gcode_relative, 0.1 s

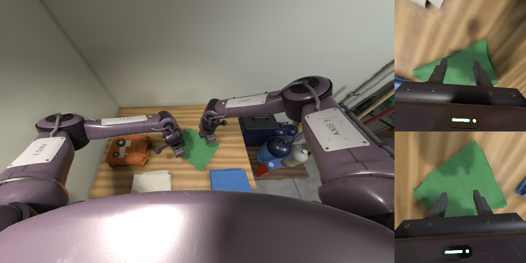R 499 -46 546, 8 7 -99, -89 -44 -10, 51. L 424 107 545, 11 1 -99, 89 44 10, 51. Base. Head 0 58. Camera 126 1 1235, 53 0 -85, 0 -100 0

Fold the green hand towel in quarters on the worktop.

T1 G91 G1 X7.2 Y0.8 Z-0.4 A-0.5 B0.8 C3.1 S51.5
T2 G91 G1 X-0.7 Y-5.0 Z-0.9 A-0.2 B0.7 C3.2 S51.2
